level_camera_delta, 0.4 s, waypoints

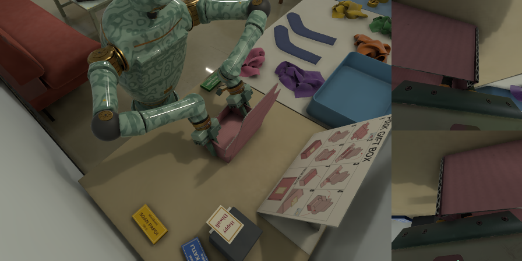R 51 774 434, 37 84 -40, 64 8 76, 15. L 197 767 604, 43 81 -39, 65 1 76, 16. Base. Camera 1597, -3 82 57, 100 3 0

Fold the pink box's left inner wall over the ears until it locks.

R501514496497501498499 L504510501501499499484 B500500500
